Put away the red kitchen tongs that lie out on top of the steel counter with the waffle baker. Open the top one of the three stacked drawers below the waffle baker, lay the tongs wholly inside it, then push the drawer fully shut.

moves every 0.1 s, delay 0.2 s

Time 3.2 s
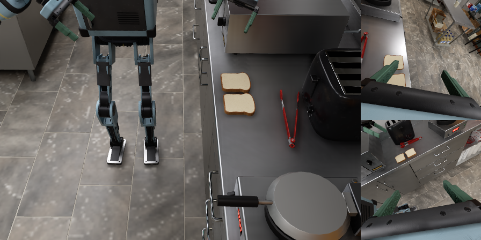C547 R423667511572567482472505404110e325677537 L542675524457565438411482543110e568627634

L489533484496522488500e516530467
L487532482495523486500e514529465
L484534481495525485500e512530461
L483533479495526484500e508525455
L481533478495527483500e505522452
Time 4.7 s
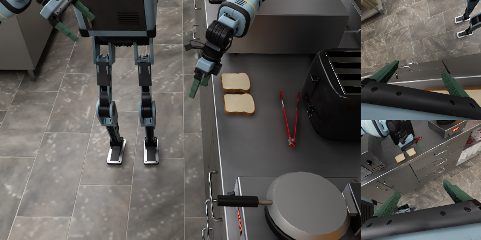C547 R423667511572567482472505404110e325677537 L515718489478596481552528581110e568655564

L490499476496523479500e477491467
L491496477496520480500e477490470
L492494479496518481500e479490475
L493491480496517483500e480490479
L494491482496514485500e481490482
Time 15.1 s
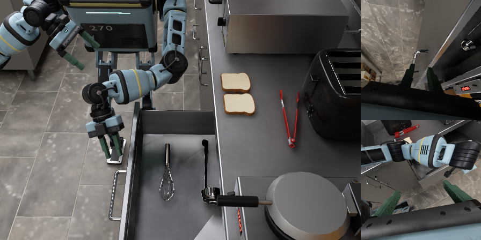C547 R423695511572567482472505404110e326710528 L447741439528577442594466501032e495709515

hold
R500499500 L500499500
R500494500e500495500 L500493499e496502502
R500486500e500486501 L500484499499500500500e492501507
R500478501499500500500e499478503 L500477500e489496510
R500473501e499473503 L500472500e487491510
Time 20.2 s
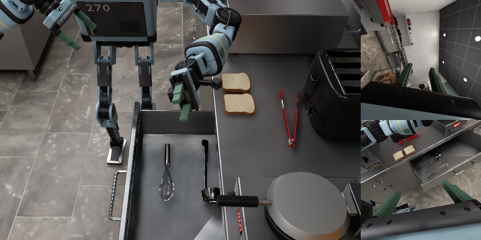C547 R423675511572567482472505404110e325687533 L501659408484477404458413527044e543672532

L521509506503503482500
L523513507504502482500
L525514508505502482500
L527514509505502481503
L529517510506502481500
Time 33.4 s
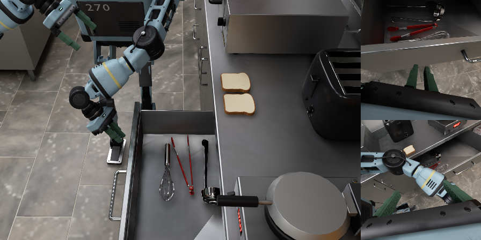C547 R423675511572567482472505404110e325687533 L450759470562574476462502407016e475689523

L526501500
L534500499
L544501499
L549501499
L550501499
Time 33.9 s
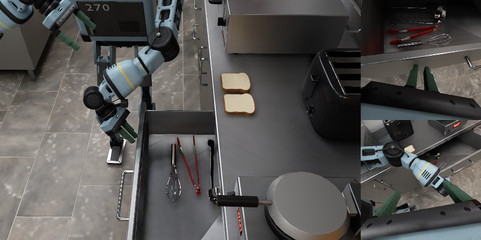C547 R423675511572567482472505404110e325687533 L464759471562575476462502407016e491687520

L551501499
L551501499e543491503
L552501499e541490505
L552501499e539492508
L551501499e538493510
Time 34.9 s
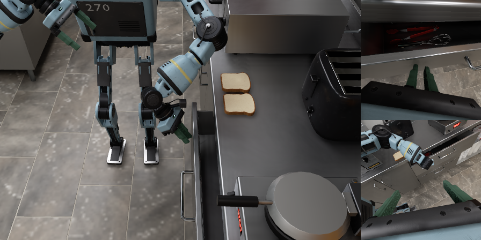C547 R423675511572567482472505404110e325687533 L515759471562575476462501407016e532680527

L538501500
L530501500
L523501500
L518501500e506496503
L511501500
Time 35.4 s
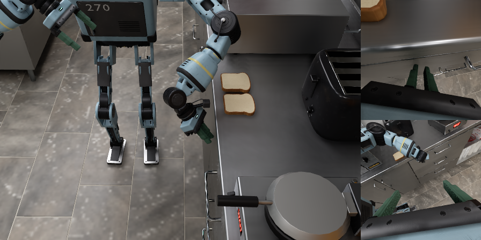C547 R423675511572567482472505404110e325687533 L532759471562575476462501407016e543678533

L506501500
L505501500500499499500
hold
L503501500
L495498500500500500500
L484494501500501501514
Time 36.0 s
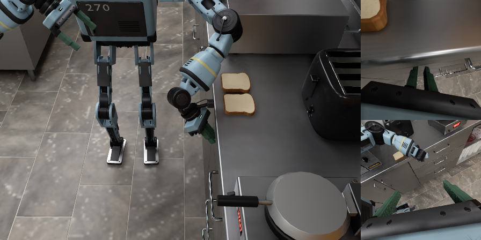C547 R423675511572567482472505404110e325687533 L534759471562575476463501407016e543677533

L470488502
L462484504500500500521
L460482506
L462482507500500500513
L471485506
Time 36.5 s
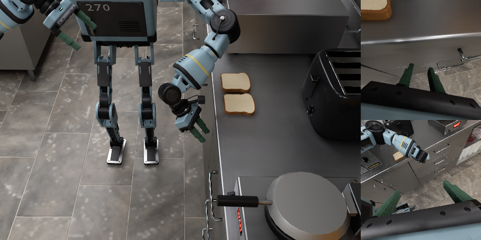C547 R423675511572567482472505404110e325687533 L521754472561575475462501407043e538676530

L481490504e490494493
L490495502
hold
hold
hold
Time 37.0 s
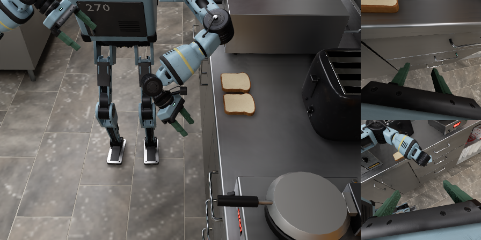C547 R423675511572567482472505404110e325687533 L509748475561575475462500408056e534673527

hold
hold
hold
hold
hold
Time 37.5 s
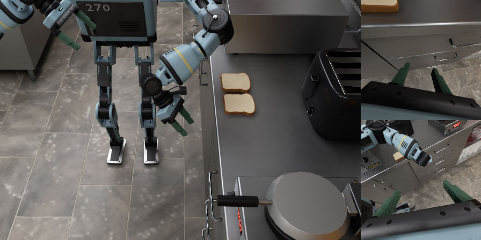C547 R423675511572567482472505404110e325687533 L509748475561575475462501408056e534673527

hold
hold
hold
hold
hold
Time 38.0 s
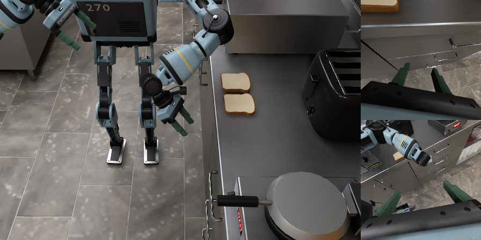C547 R423675511572567482472505404110e325687533 L509748475561575475462501408056e534673527

done
